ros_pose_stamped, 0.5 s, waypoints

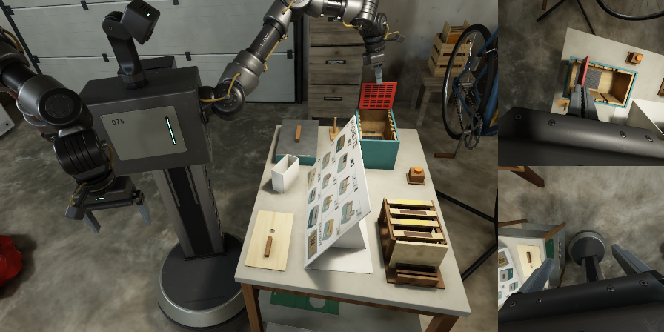R 456 -10 311, 0 0 -100, 0 -100 0, 110. L -124 825 273, 8 23 -97, 96 -29 1, 3. Base. Camera 957 297 846, -77 0 -64, 9 99 -10
right_pose: {position: {x: 0.4564, y: -0.0100, z: 0.3108}, orientation: {x: -1.000, y: 0.000, z: 0.000, w: 0.000}}
right_gripper: {position: 0.1100}
left_pose: {position: {x: -0.1243, y: 0.8252, z: 0.2730}, orientation: {x: -0.796, y: -0.592, z: -0.100, w: 0.070}}
left_gripper: {position: 0.0028}
base: {forward: 0.0000, left: 0.0000, turn_left: 0.000}

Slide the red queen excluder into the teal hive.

right_pose: {position: {x: 0.4567, y: -0.0099, z: 0.3106}, orientation: {x: -1.000, y: 0.000, z: 0.000, w: 0.000}}
left_pose: {position: {x: -0.1428, y: 0.8284, z: 0.2624}, orientation: {x: -0.797, y: -0.592, z: -0.097, w: 0.073}}
left_gripper: {position: 0.0000}
